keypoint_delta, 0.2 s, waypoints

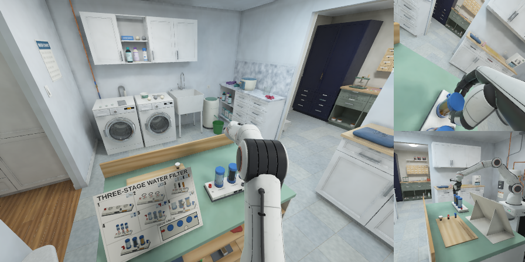R 309 626 740, 0 100 1, 95 0 32, 49, tips 21 27 177, 34 97 178, 9 97 177, -15 61 80, -31 59 72. Base. Camera 1644, 0 48 88, 100 0 0

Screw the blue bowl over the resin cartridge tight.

R497503501510500519487501475t502517498i499491498m500491497r500501500l501500500 B500500500
